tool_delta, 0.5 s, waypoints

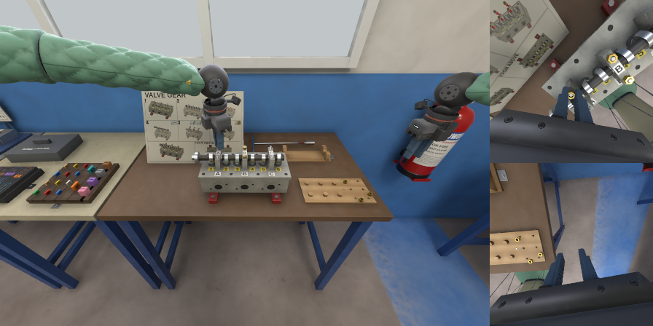R 559 380 506, 0 100 0, 99 0 14, 28. L -89 367 545, 0 100 0, 53 0 -85, 12. Base. Head 0 39. Camera 532, 0 64 77, 100 0 0

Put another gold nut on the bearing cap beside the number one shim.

R500500500 L499502501500500626488 B500500500
